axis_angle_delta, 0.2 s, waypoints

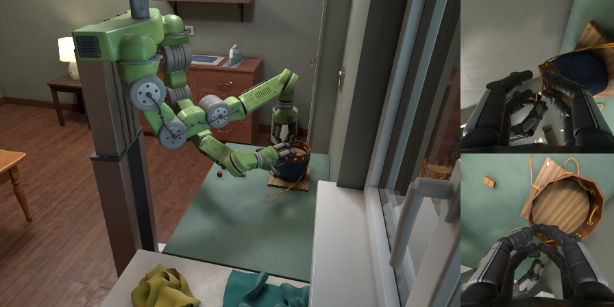R 542 72 986, 3 -9 -100, 93 37 0, 0, tips 18 -3 147, 18 8 148, -18 8 146, -18 -9 146. L 560 8 971, 76 62 -17, -36 20 -91, 14, tips 19 15 147, 18 -15 147, -18 -15 146, -18 15 146. Base. Camera 441 -1184 1638, -8 87 -49, 100 9 0

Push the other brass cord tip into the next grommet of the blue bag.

right position: 0.0 0.0 0.0; thumb: 0.0 1.1 -0.5; index: 0.0 -1.8 -0.8; middle: 0.0 -1.3 -0.6; ring: 0.0 1.3 -0.6
left position: 0.1 -1.5 -0.3; rotation: -0.98 -0.16 0.09 2.5; gripper: 1.5; thumb: 0.0 0.0 0.0; index: 0.0 0.0 0.0; middle: 0.0 0.0 0.0; ring: 0.0 0.0 0.0
